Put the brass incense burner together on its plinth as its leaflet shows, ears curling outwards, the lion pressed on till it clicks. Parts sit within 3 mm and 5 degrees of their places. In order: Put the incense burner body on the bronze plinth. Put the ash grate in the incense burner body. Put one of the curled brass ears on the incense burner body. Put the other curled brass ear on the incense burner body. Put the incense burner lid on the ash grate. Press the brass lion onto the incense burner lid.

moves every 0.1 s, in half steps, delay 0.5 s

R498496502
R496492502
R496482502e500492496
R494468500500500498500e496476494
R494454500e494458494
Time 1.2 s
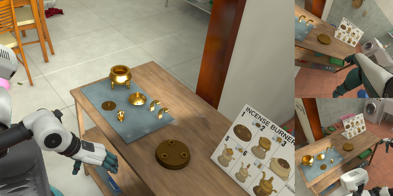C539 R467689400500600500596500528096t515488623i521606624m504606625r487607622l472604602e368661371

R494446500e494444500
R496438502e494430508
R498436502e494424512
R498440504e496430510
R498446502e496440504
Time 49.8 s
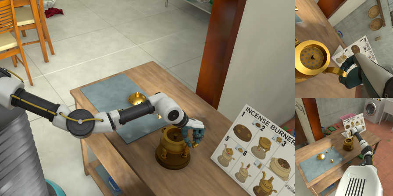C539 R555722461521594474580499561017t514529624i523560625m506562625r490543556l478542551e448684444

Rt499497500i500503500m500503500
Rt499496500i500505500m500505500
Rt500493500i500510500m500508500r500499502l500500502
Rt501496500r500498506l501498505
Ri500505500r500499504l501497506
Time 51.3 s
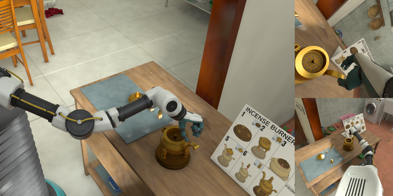C539 R552716466520594471581501558034t515522624i524571625m507571625r490540565l478540558e448683442

R416520598490530498500
R424520588490524498500
R436520575490518500500
R451518557492512500500
R465512539496508500500
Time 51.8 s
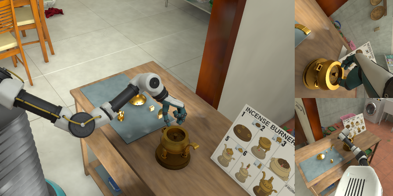C539 R535720488511590458592506538034t515523624i524571625m507571625r490540566l479539559e444698456

R480504518498504500500
hold
hold
hold
hold
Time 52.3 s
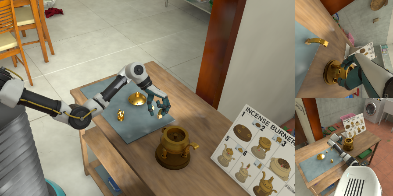C539 R520725507504587451597507521034t515523624i524571625m507571625r490540566l479539560e435709479

hold
R500496500
hold
R500496500
hold
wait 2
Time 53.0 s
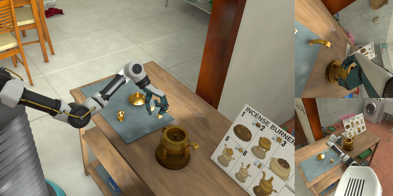C539 R518726508504587450598507520034t515523624i524571625m507571625r490540566l479539560e434710482

B500499501
B498497502
B496493505
B494489508
B493485511
B491481513
B489477515
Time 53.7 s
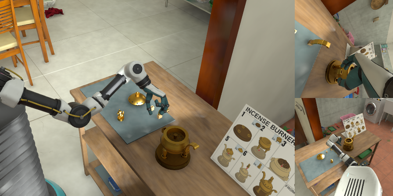C539 R519726509504587451598507520034t515523624i524571625m507571625r490540566l479539560e434710482

B488475518
B486472520
B485469522
B484466524
B483463526
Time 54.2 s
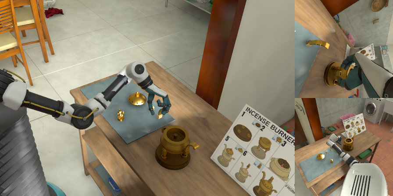C539 R522726508505587451597507523034t515523624i524571625m507571625r490540566l479539560e438710479

B482461527
B481461527
B480459529
B480458530
B480457530
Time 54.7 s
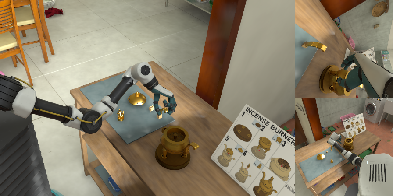C539 R529726509509587451595507531034t515523624i524571625m507571625r490540566l479539560e448710474

B480457530
B480457530
B480457530
B480458529
B481460529
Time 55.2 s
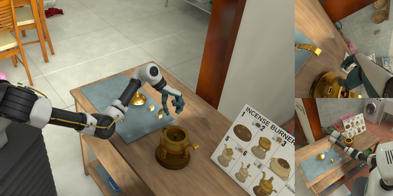C539 R539726510514587452591507541034t515523624i524571625m507571625r490540566l479539560e462710467

B482461528
B482462526
B483465525
B484468523
B485470521
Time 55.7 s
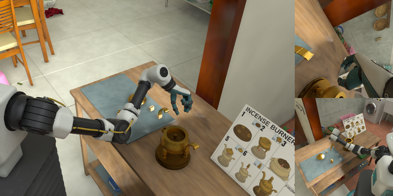C539 R549726513519587454586507550034t515523624i524571625m507571625r490540566l479539560e478710461

B487473519
B489476517
B490479514
B492483512
B493487510
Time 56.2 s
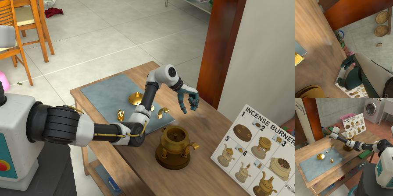C539 R558726516524587456581507558034t515523624i524571625m507571625r490540566l479539560e491710457

B495491507
B497494504
hold
hold
hold
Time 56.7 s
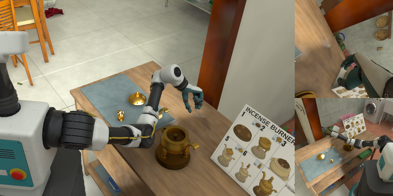C539 R563726518526587458577507563034t515523624i524571625m507571625r490540566l479539560e500710456

hold
hold
R480502508
R458508521502502498500
R429514538502504496500
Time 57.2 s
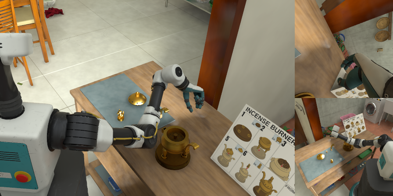C539 R564726519527587458576507564034t515523624i524571625m507571625r490540566l479539560e502710455

R409518548502504496500
R393522556504504496500
R389522560504504494500
R393522558504504494500
R407520552502504496500
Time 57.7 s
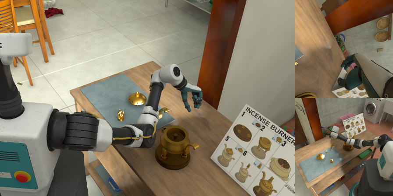C539 R561727521527587459576507564034t515523624i524571625m507571625r490540566l479539560e500711457

R431518536502504498500
R454516521502504498500
R476510507502502498500
hold
hold
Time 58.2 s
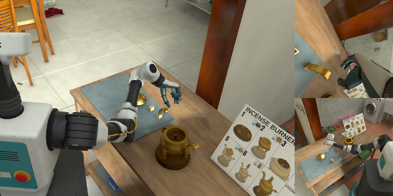C539 R537733534529587460579502561034t515523624i524571625m507571625r490540566l479539560e480714467

hold
R504514492
R508530486
R512540480
R510532482502500500500
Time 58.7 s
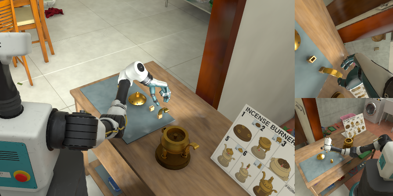C539 R527737540530587460580500559034t515523624i524571625m507571625r490540566l479539560e472713470

R506518488
R502504494
hold
hold
hold
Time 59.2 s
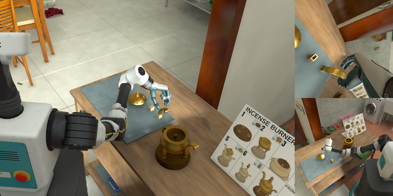C539 R528742538530587460580500559034t515523624i524571625m507571625r490540566l479539560e473715468

Rt500504500i500495500m500496500
hold
Rt500504500i500495500m500496500
Rt500504500i499495500m500495500
Ri500495500
Rt500503500i500494500m500495500
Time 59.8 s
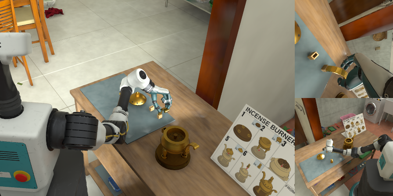C539 R529745537530587461580500559034t515523624i524571625m507571625r490540566l479539560e473717466

Rt500501500i500499500m500495500
Rt500499500m500498500
Rt501510497i499494498m499497498r500500499l500500499
Rt502520494i498489497m499493497r500500497l500500497
Rt502527491i498486495m499490495l501500497
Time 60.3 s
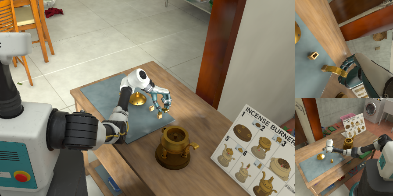C539 R530745537530587461580500559021t515528624i524563626m507564625r490540566l479539560e473717466

Rt502525491r500500497
R498488498i498486495m500489495r500500497l501501498
R498472496l500500498
R500460496r500500497l500500498
R500460494500496500500r500500497l500500498
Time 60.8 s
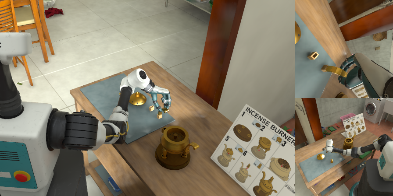C539 R530745537530587461580500559017t515530624i524562626m506562625r490540564l479539558e473717466

R500470494498486500500
R500478494496472502500r500501498l500501498
R504484494494460506500
R508488492492450512500
R512490492488444516500r499501499l500501499
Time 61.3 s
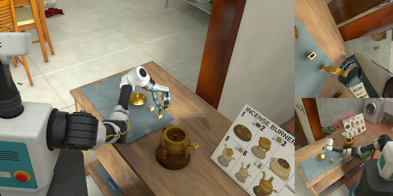C539 R530740536530587461580500560016t515530624i524561625m507562625r490540560l479539554e474717466

R514488496488438518500
R512486498488438518500
R510486500490436520500r500501499l500501499
R508486502492436520500
R508482504494436518500
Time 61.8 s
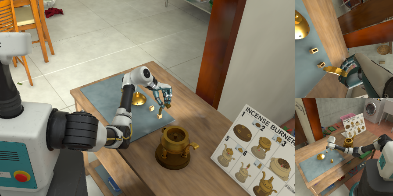C539 R531737535536587466559507580016t515530624i524561625m507562625r491541558l479540552e478720462

R506480504498436518500
R504478502500434520500
R504476500502434520500
R502474500504436520500
R500472496506436520500
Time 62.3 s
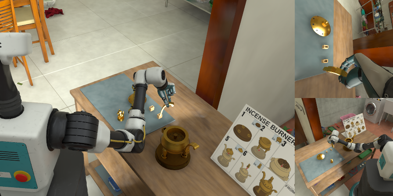C539 R534735536537590478509520598016t515530624i524561625m507562625r490542556l478542551e491718455

R498470492508436520500
R498468486510436520500
R496466480512438518500
R493466470516438518500
R493464460518438518500
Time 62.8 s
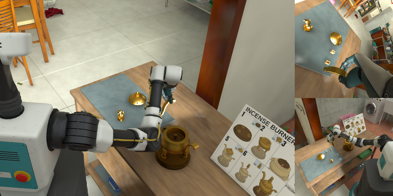C539 R535731538530595497454517587016t515530624i524561625m507562625r490542556l478542551e506710451

R493466450520438516500
R493468440524438513500
R492472430528440511500
R494472420532442509500
R496476412534444507500
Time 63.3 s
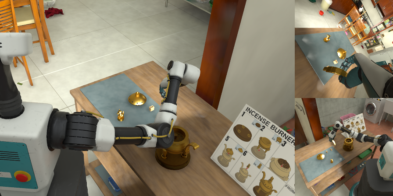C539 R534724534511597519414500551016t515530624i524561625m507562625r490542556l478542551e517700448

R496480408536446507500
R496486408538446507500
R498490408540448507500t504524491r500501499
R500496420536452507500
R501500438528458507500
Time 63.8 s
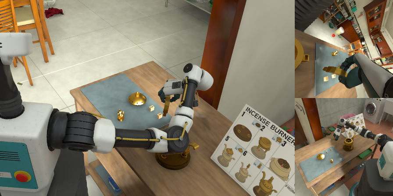C539 R532717520488590541401486501016t515530624i524561625m507562625r490542556l478542551e528692435

R501504458518464506500
R502504478510472504500
R500504490504482502500
hold
R498498496498498500500
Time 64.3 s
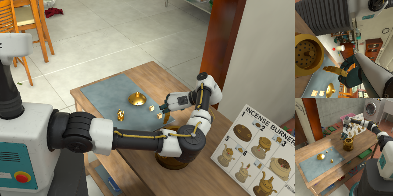C539 R530715500462573557411488456016t516530624i524561625m507562625r490543556l478542551e537674416

hold
hold
hold
R496500498500502498500
R496504498498502496500
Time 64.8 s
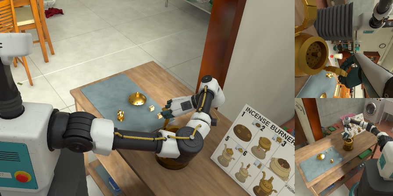C539 R530716496451568555420490441016t516530624i524561625m507562625r490543555l478542551e536678418

R496506496498502496500
R496506496498502496500
R498504496
R500500498t502524491
R504500498
R506498498
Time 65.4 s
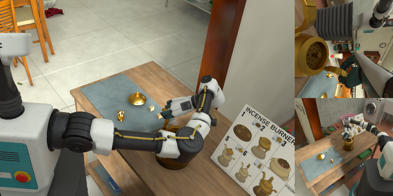C539 R530717496452569554419490442016t516530624i524561625m507562625r490543555l478542551e536678417

R504498498
R498498498498500496500
R492500500496500492500
R488500502494500488500
R486500502494500488500
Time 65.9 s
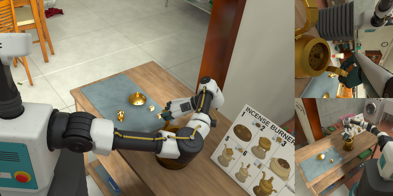C539 R531718496453570554419490442016t516530624i524561625m507562625r490543555l478542551e536678417

R486500502496498488500
R488500502496498490500
R488500502496500490500
R488500502496500490500
R488500502496500490500
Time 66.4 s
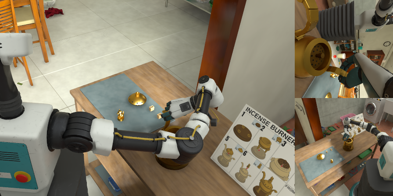C539 R531719496456573552419492443016t516530624i524561626m507561625r490543555l478542551e536678417

R488500502496500492500
R490502500496500492500
R492504500
R492504500498500496500
R494504500498500496500
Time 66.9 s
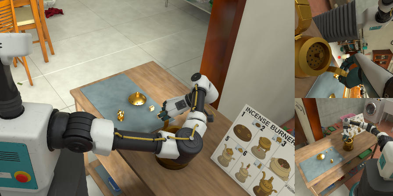C539 R529721497463579549418497442016t516530624i524561626m507562625r490543555l478542551e536679418

R494504500498500496500
R494504498498500496500
hold
hold
hold
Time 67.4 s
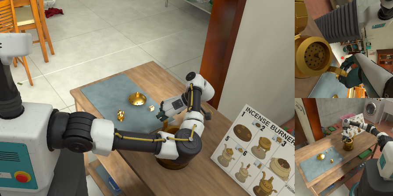C539 R527722498467582547418500442016t516530624i524561626m507562625r490543555l478542551e535681418

R500496498t502520494i498489496m499491497
Rt501508498i499496499m499497499
R498496500t500499500i500501500m500501500
Rt500497500i500503500m500503500
Rt500496500i500505500m501505500
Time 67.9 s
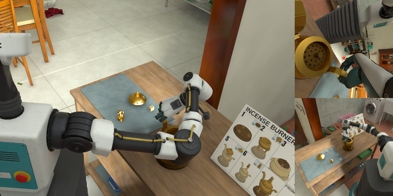C539 R526723498469583545418501442016t515530624i524561625m507562625r490543555l478542551e535681418

Rt500493500i500510500m500509500r500499502l500499501
Rt500495500i500507500m500507500r500498506l501498505
Rm499504500r500499504l500498504
Rr500499507l501498506
R500486492t500498500i500502500m499502500
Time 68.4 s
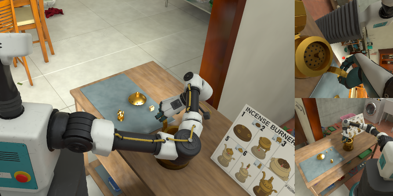C539 R527723498469583545418501442022t515527624i524564626m507564625r490543555l478542551e535682419

R506468482r500499505l501499504
R510452482498506498500m500501500
R506446496494522498500l500500501
R498452522490536498500
R491466552486540500500
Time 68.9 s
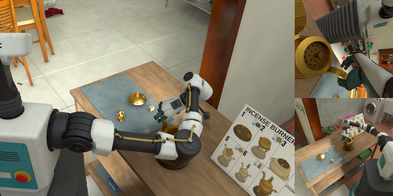C539 R527723498469583545418501442035t514522624i524571626m506572625r490541563l479539557e535682419

R486478574484538502500
R480488590482540502500
R476502605480550500500
R468516613478558498500
R464528607478564498500
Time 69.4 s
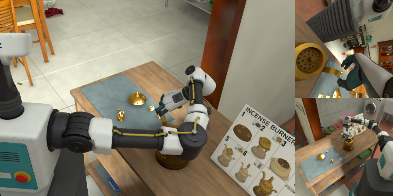C539 R528713498477586545410500456038t514520624i524573626m506573625r490540566l479539559e538670415

R462536593478566498500
R464542577480566496500
R463544567480566496500
R463542563482568498500
R461540563484568500500
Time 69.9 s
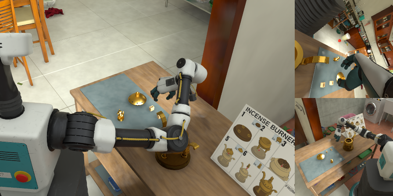C539 R524714522492593536400494495038t514520624i524573626m506573625r490540566l479539559e527692436

R457538563486566502500
R455536565488566502500
R455534567490568504500
R455532569492568506500
R454530571494568506500
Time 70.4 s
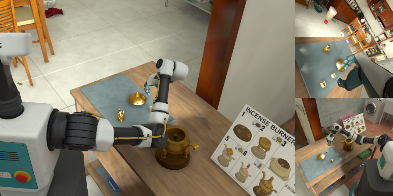C539 R516725539508598519413498549038t514520624i524573626m506573625r490540566l479539559e511704451

R456526571496568506500
R455526569498568508500
R461524563500564508500
R469522551502556506500
R477520537502546504500
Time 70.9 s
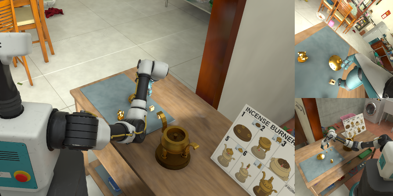C539 R506733556509600504452501588038t514520624i524573626m506573625r490540566l479539559e492711463

R486516520502532504500
R494510508502520502500
R498504500
R498502498500504500500
R498498498
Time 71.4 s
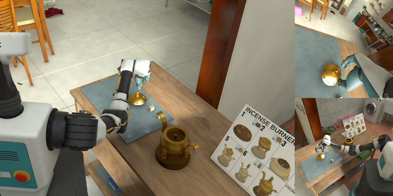C539 R497739571502600499502501600038t514520624i524573626m506573625r490540566l479539559e474709473

hold
hold
R498510498
R498526498500502498500
R498540498
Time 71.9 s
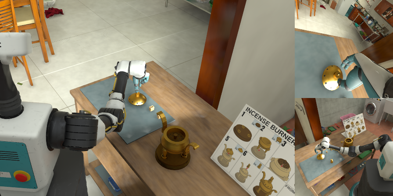C539 R496742573500600500515500599038t514520624i524573626m506573625r490540566l479539559e470708474

R498540498
R498536498
R498528496
R498514496
R498504496
hold
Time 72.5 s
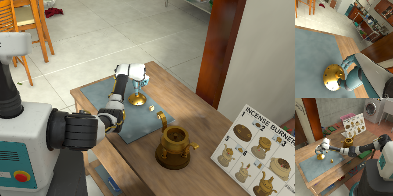C539 R496748573500600499516500599038t514520624i524573626m506573625r490540566l479539559e470709474

hold
Rt501505500i500494500m500495500
hold
Ri500494500m500495500
Rt500504500i500494500m500495500
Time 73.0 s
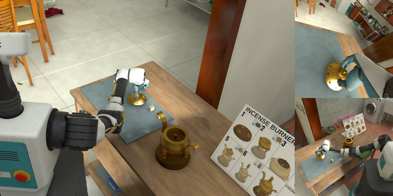C539 R496753573500600500515500599038t514520624i524573626m506573625r490540566l479539559e470710473

Ri500494500m500495500
R498496498t500503500i500494500m500495500
Rt500504500i499499499m500495500
Rt500499500m500495500
Rm500494499
Rt500505499i500496500m500497499
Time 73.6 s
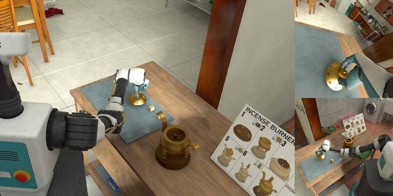C539 R496753573500600500515500599026t515525624i524566626m506568625r490540566l479539559e470710473

Rt501515497i499493499m500495498r500500498l500501498
Rt502521494i499490497m500493496r500500497l501500497
R498490498t502523493i498490497m499491496l501501497
R500472498m499490496r500500497l501501497
R512452496502502500500t502521493i498489496r500500497
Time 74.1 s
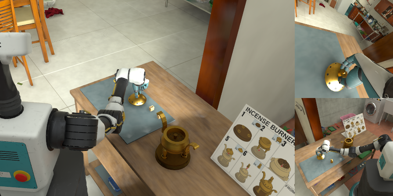C539 R496753573500600500515500599022t515526624i523564625m506563626r490540566l479539559e470710473

R530436489504504502500r500500497l500500498
R546430481504506502500r500500497l500500498
R554428477504506504500
R548434479502506504500r500501497l500501498
R534450483
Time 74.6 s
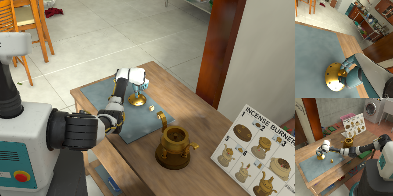C539 R496752573500600499515501599018t515529624i523562626m506563625r490540563l479540556e470710473

R518466490
R508480494r499501499l500501499
hold
hold
Rr500501499
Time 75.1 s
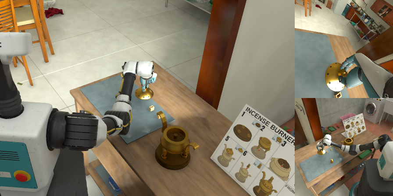C539 R506738569498600502520498598018t515529624i524562625m506563626r490540558l479540553e477709472

R498494498502502500500
B491502497
B477504492
R496490488 B462507486
B451510482
B446511481
